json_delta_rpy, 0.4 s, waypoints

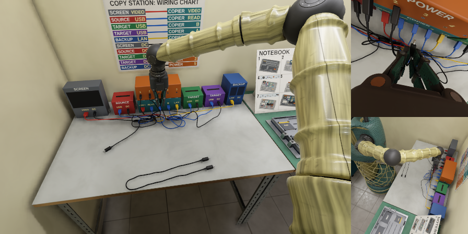R 815 -174 931, 7 -2 -100, -15 -99 1, 11. Base. Head -18 40. Camera 131 -27 1412, 73 -24 -64, -31 -95 0

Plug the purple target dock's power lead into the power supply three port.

{"arm": {"position": {"x": 4.3, "y": 0.2, "z": 1.5}, "rotation": {"roll": -0.1, "pitch": -0.4, "yaw": -1.6}, "grip": 0.08}}
